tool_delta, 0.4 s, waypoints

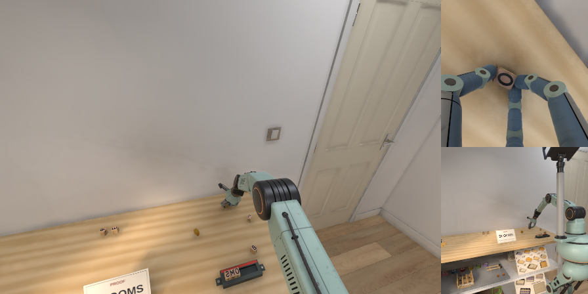R 48 736 701, -23 90 37, 85 0 52, 17, tips 0 -33 148, 6 5 146, -7 5 146. Base. Camera 1566, 0 45 89, 100 0 0

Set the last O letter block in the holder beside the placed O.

R501500498500500500484t500512497i495494496m506495496 B500500500
